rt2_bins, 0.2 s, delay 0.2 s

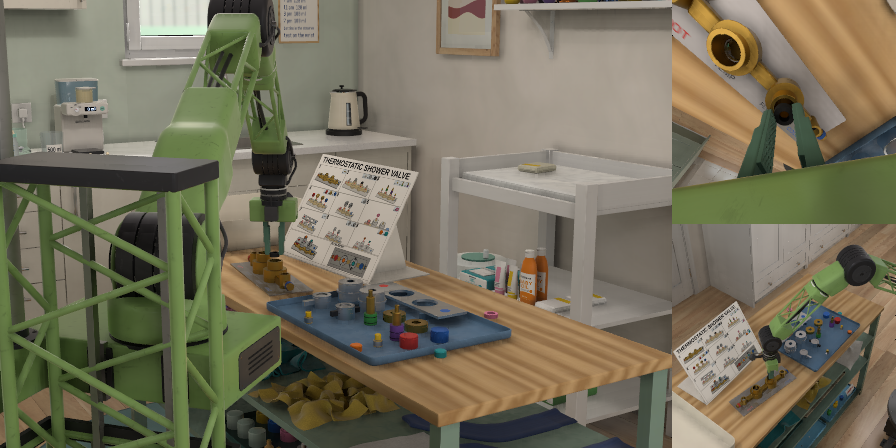R 983 226 70, 1 0 -100, 24 -97 0, 22. Base. Camera -1179 -705 628, 92 33 -20, 34 -94 0

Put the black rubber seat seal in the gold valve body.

0 128 128 126 128 128 117 204 128 128 128
